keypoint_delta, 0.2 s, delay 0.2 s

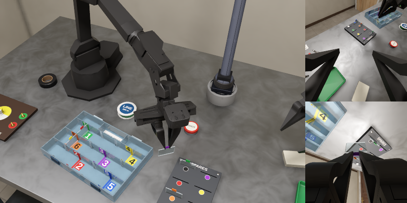R 28 620 472, 7 92 -38, 96 5 29, 11. L 320 554 436, -73 64 -23, -30 0 95, 66. Camera 728, -1 70 71, 100 1 0

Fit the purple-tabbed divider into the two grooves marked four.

R446500508531500499516500510 L500500500500500500500500500
